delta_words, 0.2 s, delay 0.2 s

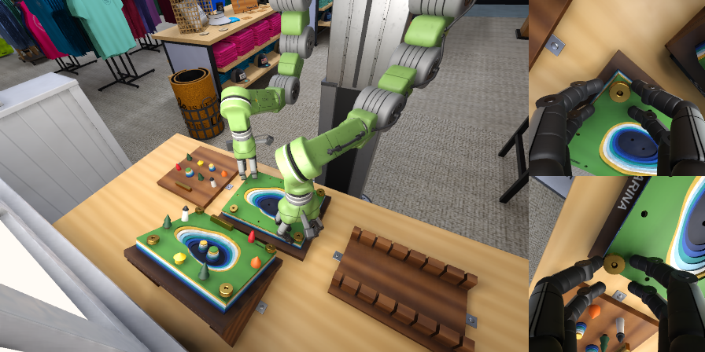R -106 557 575, 0 100 0, 6 0 -100, 29, tips 18 -23 147, 18 23 146, -18 21 147, -18 -22 147. L 35 557 332, 0 100 -1, -99 0 -15, 31, tips 19 24 147, 18 -23 147, -18 -36 149, -18 22 146. Base. Camera 622, -7 71 70, 100 10 0

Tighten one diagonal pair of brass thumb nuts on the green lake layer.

R right 6 near 10 ccw 43 open 1t500500500i500500500m500500500r500500500 L left 14 near 3 ccw 50 close 2t500499500i500500500m500519497r500501500
